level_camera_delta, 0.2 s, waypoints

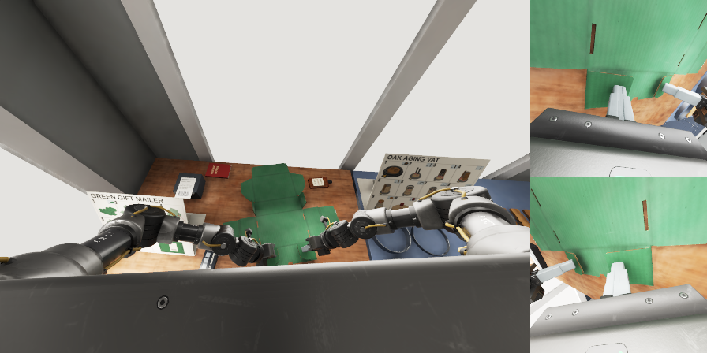R 172 819 156, -49 87 -8, 85 50 14, 0. L 29 819 132, 49 87 7, 86 -50 14, 0. Base. Camera 847, 0 84 54, 100 0 0

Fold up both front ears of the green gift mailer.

R499501500500501499500 L500501501500499500501 B500500500
